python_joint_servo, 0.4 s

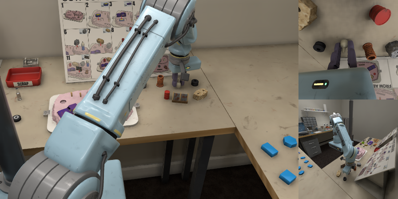R joints -48 58 15 72 -32 61 -50, 414 531 21, 0 0 -100, -99 -17 0, 18. Torso joints 507. Camera 134 -321 631, 17 77 -61, 98 -18 4
arm.servo_j([-0.845, 1.012, 0.265, 1.254, -0.566, 1.064, -0.868])
arm.gripper.move(0.018)
torso.move(0.507)

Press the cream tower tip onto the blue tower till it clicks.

arm.servo_j([-0.845, 0.942, 0.272, 1.274, -0.568, 1.122, -0.887])
arm.gripper.move(0.010)
